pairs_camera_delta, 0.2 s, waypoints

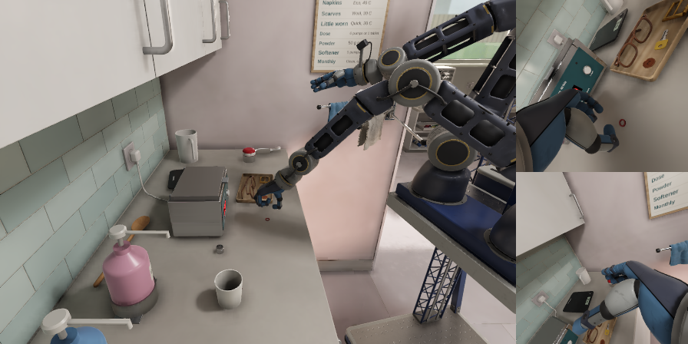R 188 -273 891, -93 37 7, -8 -36 93, 81, tips 13 -10 103, 18 89 104, 3 90 105, -11 90 102. L 33 118 928, 0 90 43, 96 13 -26, 16, tips 14 -20 90, 14 -60 92, 5 -37 62, -8 -34 55. Camera 562, 0 -90 -44

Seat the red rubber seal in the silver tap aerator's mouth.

R: position x=+0 y=+0 z=+0 rotation rx=+0.0 ry=+0.0 rz=+0.1 | L: position x=-1 y=+17 z=+8 rotation rx=+0.2 ry=+0.2 rz=-0.2 grip=+1 thumb thumb_x=+0 thumb_y=+0 thumb_z=+0 index index_x=-1 index_y=+0 index_z=+0 middle middle_x=+0 middle_y=+0 middle_z=+0 ring ring_x=+0 ring_y=+0 ring_z=-1
